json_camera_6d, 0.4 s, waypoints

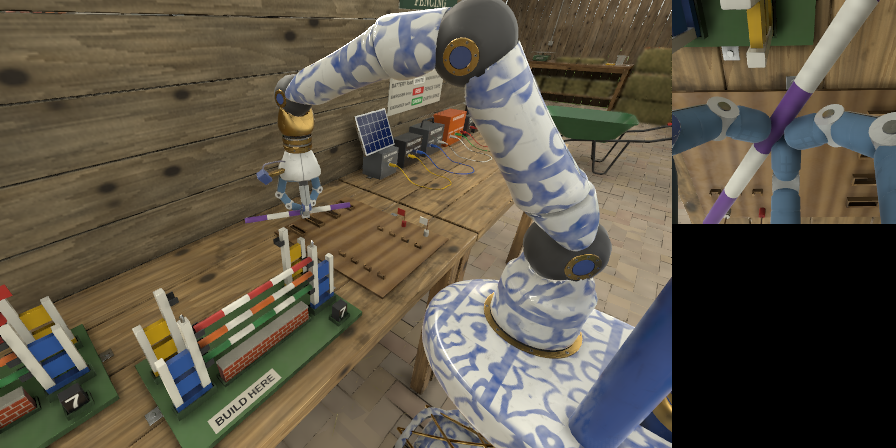R -77 -28 735, 1 85 53, -28 -51 82, 7, tips 0 -17 133, 7 5 133, -6 5 133. Base. Camera 1407, 0 -85 -53
{"arm": {"position": [-0.077, -0.028, 0.735], "rotation": [-0.961, 0.152, -0.229, -0.275, -0.509, 0.816], "gripper": 0.007, "thumb": [0.000, -0.017, 0.133], "index": [0.007, 0.005, 0.133], "middle": [-0.006, 0.005, 0.133]}, "base": [0.000, 0.000, 0.000]}

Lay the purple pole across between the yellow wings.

{"arm": {"position": [-0.181, 0.004, 0.613], "rotation": [-0.723, 0.367, -0.586, -0.691, -0.376, 0.617], "gripper": 0.000, "thumb": [0.000, -0.014, 0.131], "index": [0.004, 0.002, 0.129], "middle": [-0.001, 0.001, 0.129]}, "base": [0.000, 0.000, 0.000]}
